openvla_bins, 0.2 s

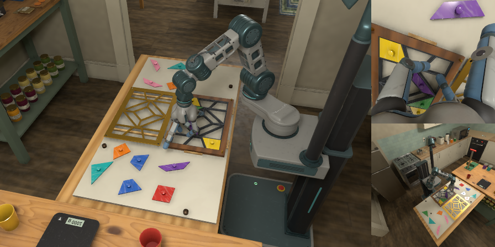R -5 34 1351, 0 71 70, -79 -43 44, 26, tips 0 -22 157, 123 0 139, 0 23 157, -123 0 139. Base. Camera 1894, 0 -72 -70

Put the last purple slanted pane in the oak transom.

121 144 112 127 90 90 41 128 128 128 128 128 128 128 128 128 128 128 128 128 128 128
